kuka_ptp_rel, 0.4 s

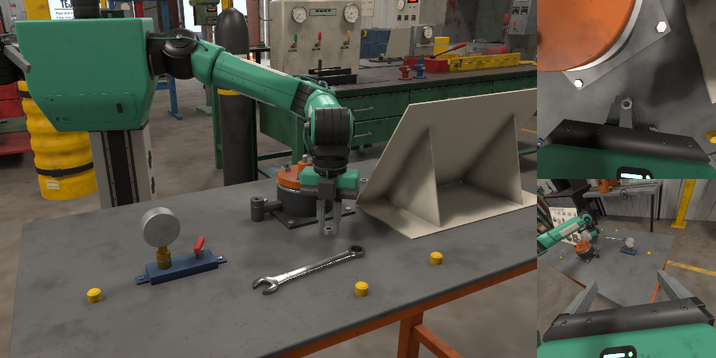R joints 69 48 -39 141 -103 73 34, 445 -81 336, 47 70 -53, 82 -58 -4, 110. L joints 46 63 -41 81 -110 94 167, 592 564 20, 1 0 -100, 37 93 0, 18. Torso joints 650. Base. Camera 1394 374 426, -94 8 -35, 9 100 -2

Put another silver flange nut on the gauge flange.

L: PTP_REL {A1 3.85, A2 2.60, A3 1.78, A4 4.59, A5 2.80, A6 6.64, A7 0.90}
L: GRIP(13.2)
